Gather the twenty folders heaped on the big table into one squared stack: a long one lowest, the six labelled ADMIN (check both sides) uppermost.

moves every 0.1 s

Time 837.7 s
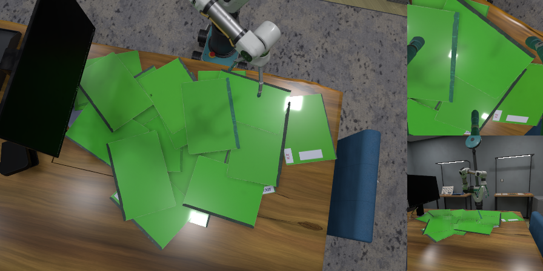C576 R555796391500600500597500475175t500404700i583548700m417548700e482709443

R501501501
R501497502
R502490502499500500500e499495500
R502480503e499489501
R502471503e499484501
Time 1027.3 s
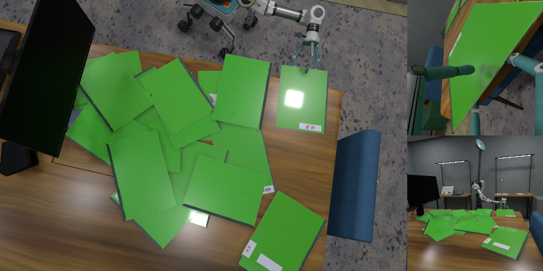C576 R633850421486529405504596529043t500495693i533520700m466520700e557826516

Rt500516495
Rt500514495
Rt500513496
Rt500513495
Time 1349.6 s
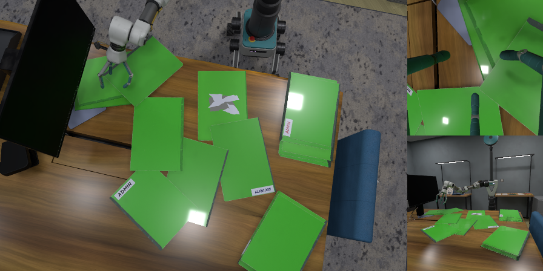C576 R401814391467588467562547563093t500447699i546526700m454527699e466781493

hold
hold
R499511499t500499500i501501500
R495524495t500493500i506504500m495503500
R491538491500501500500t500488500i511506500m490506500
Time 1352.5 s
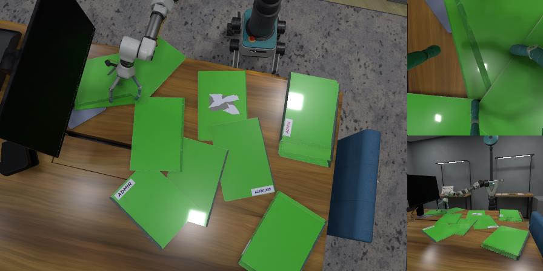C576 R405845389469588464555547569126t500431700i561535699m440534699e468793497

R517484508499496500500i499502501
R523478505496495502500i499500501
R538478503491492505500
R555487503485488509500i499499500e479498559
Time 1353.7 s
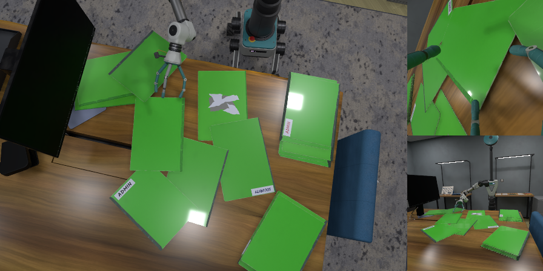C576 R460840387480548414511588546126t500431700i560535700m440535699e463804539

hold
hold
hold
R501501501500500500500
hold
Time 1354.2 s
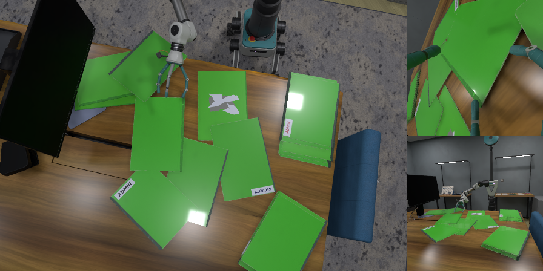C576 R462840387482545413510589544126t500431700i560535700m440535699e465807541

B499503497
B495511486
B489523471
B484536457
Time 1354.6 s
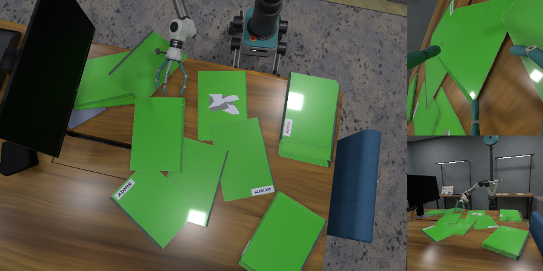C576 R459841395478546414512589544126t500431700i560535700m440535699e469807548

R506496501 B481546446
B478552438
B477555433
B476556431
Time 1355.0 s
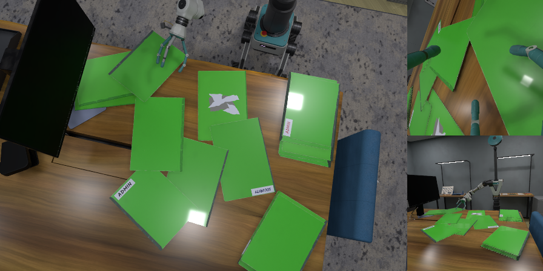C576 R458840429462545419519589541126t500431700i560535700m440535699e495807578

B477554433
B479548439
B483540449
B487531461
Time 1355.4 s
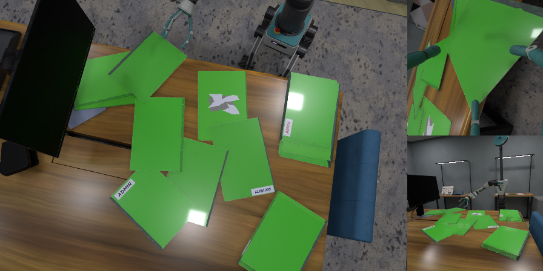C576 R462839464448545428526589537126t500431700i560535700m440535699e525807604

B491520475
hold
hold
hold
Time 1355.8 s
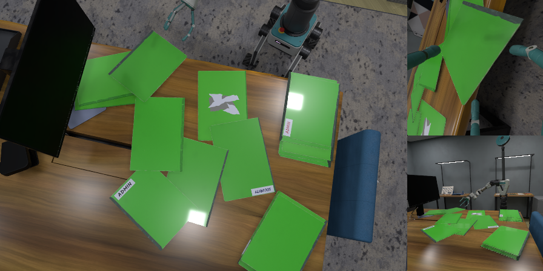C576 R463840472445545430528589535126t500431700i560535700m440535699e533807609

hold
hold
hold
hold
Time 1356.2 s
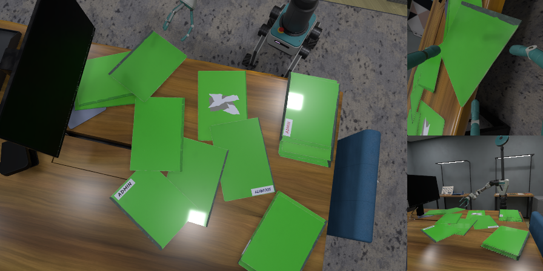C576 R462840472445545430528589535126t500431700i560535700m440535699e532807609

hold
hold
hold
R502511498497500503500t500503500i498499500m503498500
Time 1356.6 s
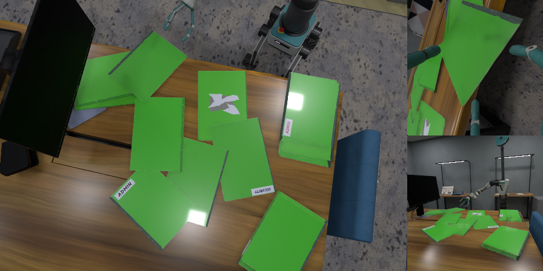C576 R463840472445545430528589535126t500431700i560535700m440535699e533807609

R503523496494500505500t500508500i494496500m507495500
R504535495491501507500t500512500i490494500m511494500
R503538493490501508500t500512500i490494500m511494500
R499532490492501507500t500512500i490494500m511494500
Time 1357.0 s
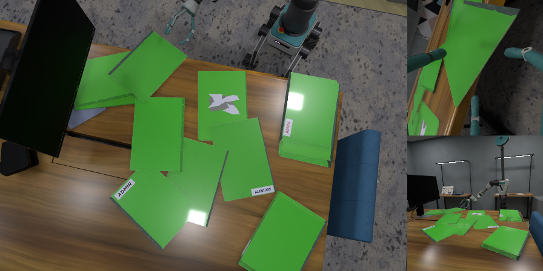C576 R463848470442536427523593527103t500442700i551529700m450529699e543822605

R495523486495500505500t500512500i490494500m510494500
R490511483497500503500t500512500i490494500m510494500
R488504482t500511500i490494500m510494500
R487501482t500505500i496498500m504497500
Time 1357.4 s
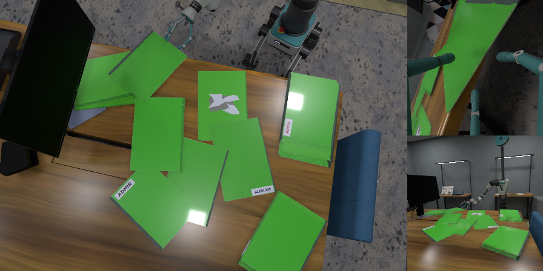C576 R460854465440529425518596523074t500457700i539522700m463522699e549831597

R487499483t500504500i495498500m504498500
R489496485t500503499i496498499m504498499
R491494488t500510498i488493498m512493498e491496487
R495491493t500501500i498499500m501499500e492495493
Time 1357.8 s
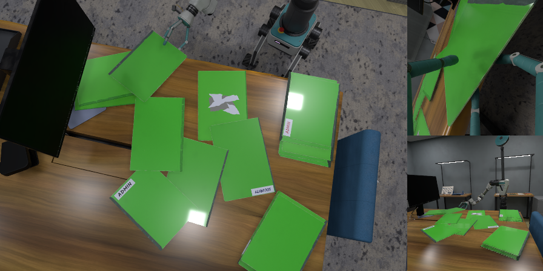C576 R455853459440529425518596523060t500464699i532519699m469518698e546831591

R499490497t500498501m497502501e493494498
Rt500495501i505503501e493494501
R501495500
Rm499500500
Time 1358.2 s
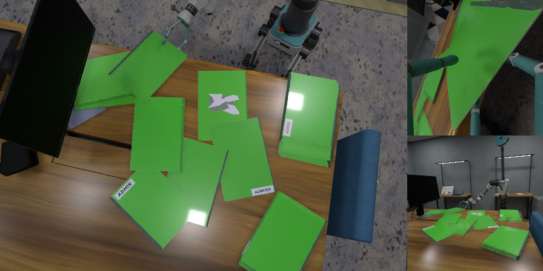C576 R455850458440529426518596523064t500462699i533520699m467520699e545830590

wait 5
R501499500m499499500
hold
hold
Rt500510502
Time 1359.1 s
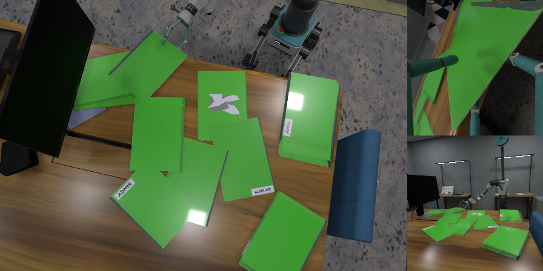C576 R455850458440529425518596523065t500462699i533520699m466520699e545829590

R501500500t500519497m500499500
Rt500522495
Rt500521494
Rt500519494
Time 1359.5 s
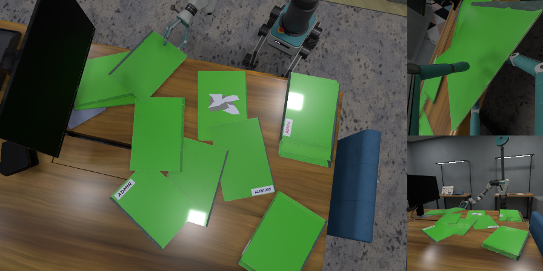C576 R455850458440529425518596523049t500486695i533520699m466520699e545829590

Rt500517495
Rt500516495
Rt500514496
Rt500513496
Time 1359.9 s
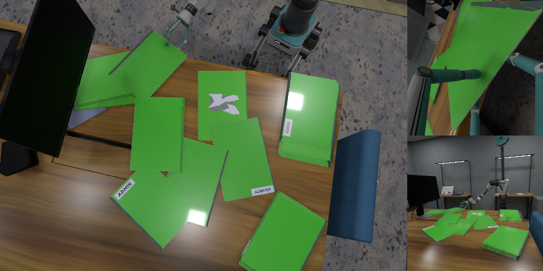C576 R455850458440529425518596523044t500507689i533520699m466520699e545829590

Rt500513495
Rt500514494
Rt500515492
Rt500516491
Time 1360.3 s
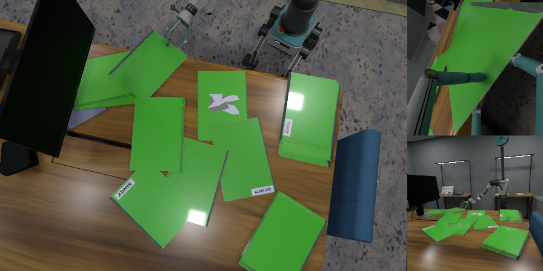C576 R455850458440529425518596523052t500515687i534523700m466524700e545829590

Rt500517489
Rt500518488
Rt500518487i499494500
R501499500
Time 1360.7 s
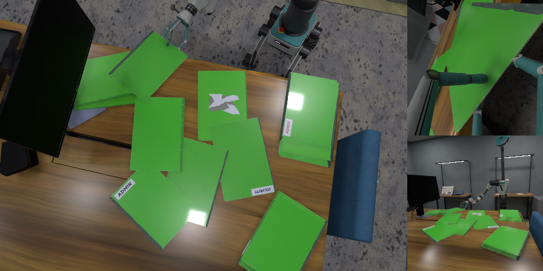C576 R455849458440529425518596523056t500518685i534526699m466526699e545830590

R501492500
R502482500500500500500
R503467498498501502500
R507457492496503503500
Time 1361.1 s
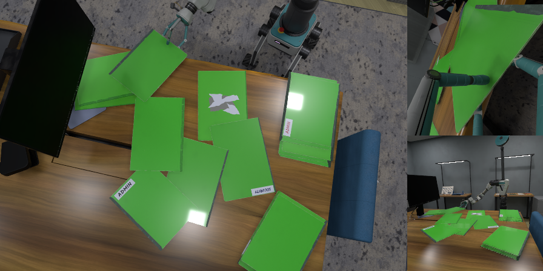C576 R455845458440528425518596522059t500521683i534527700m466528700e543827591

R515454475496507504500
R524456457497512503500e511521446
R531460443497515503500
R534462436498517502500
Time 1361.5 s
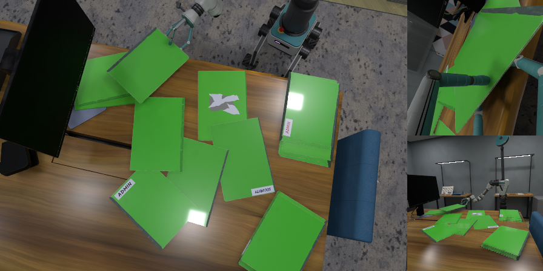C576 R460830447431524432517597517061t500521683i534529700m465528700e545833578

R535465434498518502500
R536470432499519502500
R538481430499520502500
R539493429499520501500
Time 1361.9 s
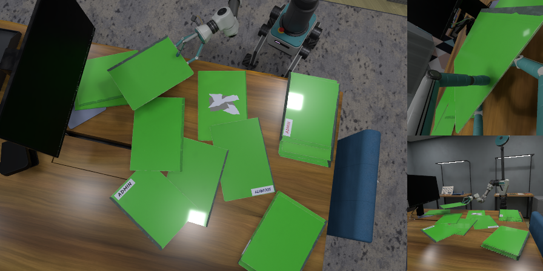C576 R470820425417522448518598512061t500521683i534529700m465528700e556836544

R538505430499519501500
R535513436499517501500
R529515448500514501500
R521513462500510501500
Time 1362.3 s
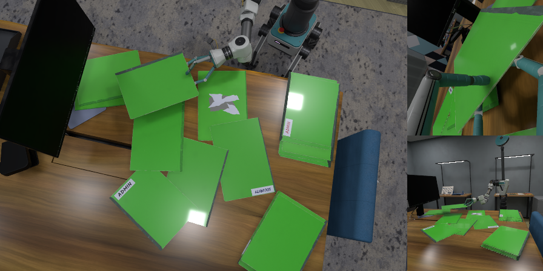C576 R481823404408521467520598507061t500521683i534529700m465529700e568827514

R513508479
hold
hold
hold
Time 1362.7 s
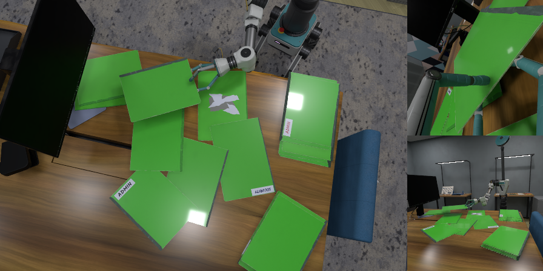C576 R484825399407521471520598506061t500521683i534529700m465529700e571822507

hold
hold
hold
B503500503
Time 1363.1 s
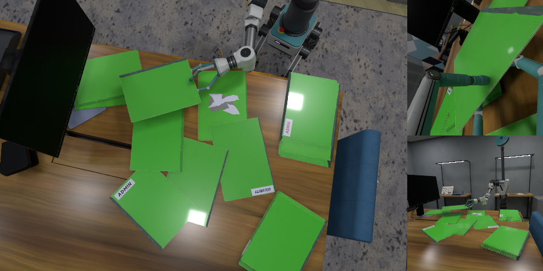C576 R484825399407521471520598506061t500521683i534529700m465528700e571822508

B510501512
R501500499500500501500 B519501524
B529501536
B538501547
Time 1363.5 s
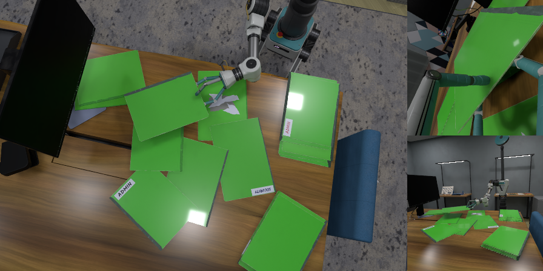C576 R494825376410521463519598508061t500521683i534529700m465528700e571822495

R501500500 B545502556
B551503563
B556504569
B559504574
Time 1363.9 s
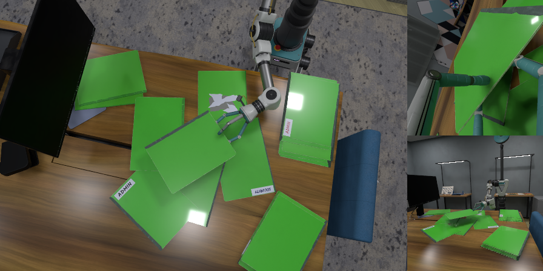C576 R522825326419521446517598512061t500521683i534529700m465529700e574822460

B560504576
B560504575
B559504573
B556504570
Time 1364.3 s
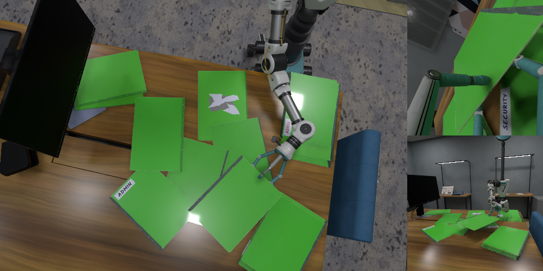C576 R567825278433521429514598515061t500521683i534529700m465528700e587822420

B550503564
B544502555
B537501546
B529501536
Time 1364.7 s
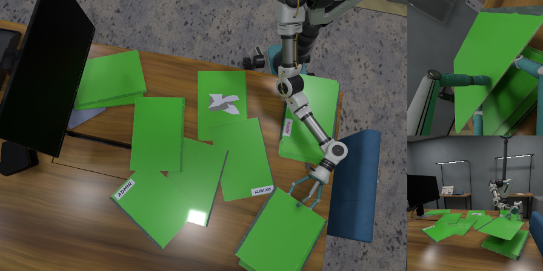C576 R605825250445521419511598518061t500521683i534529700m465529700e603822392

B519501525
B509500512
hold
hold
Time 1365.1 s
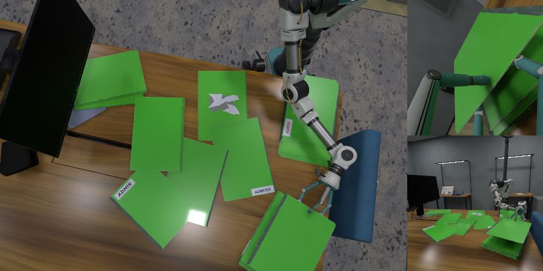C576 R613825246448521417511598518061t500521683i534529700m465528700e608823385

hold
hold
hold
R500501501
R497509501501500499500
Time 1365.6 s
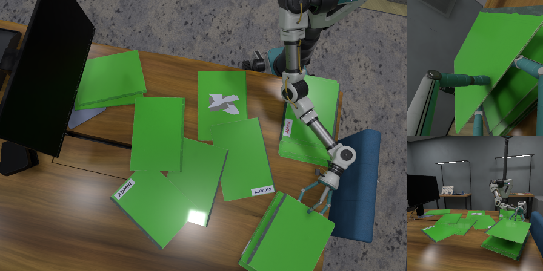C576 R613825246448521417511598518061t500521683i534529700m465529700e608822385

R494519500503501498500
R492527500504501497500
R493530500504501497500
R495527500503500498500
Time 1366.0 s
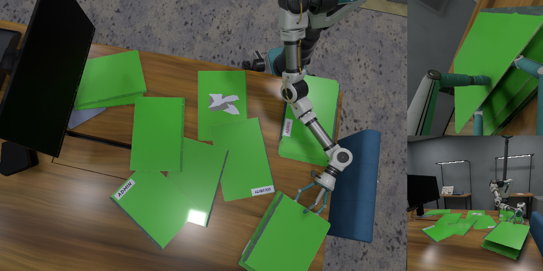C576 R610833246448526419514597522061t500521683i534529700m465528700e608823385

R498522501
R499513501
R500506501
hold
